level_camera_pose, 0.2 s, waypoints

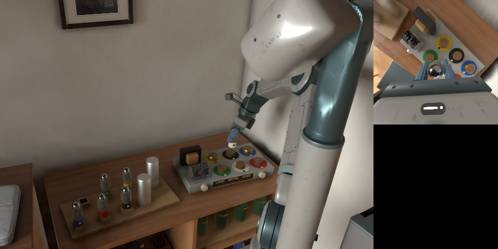R 201 729 1186, -34 93 13, 36 0 93, 35. Base. Camera 921, 2 50 87, 100 -3 0
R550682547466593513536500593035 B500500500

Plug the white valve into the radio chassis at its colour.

R560689550465593510529501596001
